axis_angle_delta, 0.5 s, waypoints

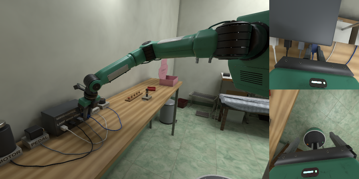R 571 -91 1109, 0 0 -100, 0 -100 0, 110. L 386 802 850, 24 24 -94, 72 -70 0, 19. Base. Camera -331 712 1216, 92 -24 -30, -25 -97 0

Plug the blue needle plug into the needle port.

right position: 0.1 0.0 0.0; rotation: -1.00 -0.05 0.08 0.3
left position: 0.9 0.9 0.0; rotation: 0.34 -0.51 0.79 0.6; gripper: 0.0
base: 0.0 0.0 0.0
